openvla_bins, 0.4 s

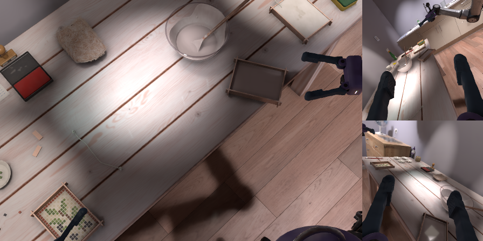R 310 -108 996, -99 0 11, 4 -93 36, 91. L -176 242 880, 74 -60 29, 63 78 1, 100. Camera 1929, -2 -36 -93

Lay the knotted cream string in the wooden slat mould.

68 155 144 128 145 116 193 128 128 128 128 128 128 255
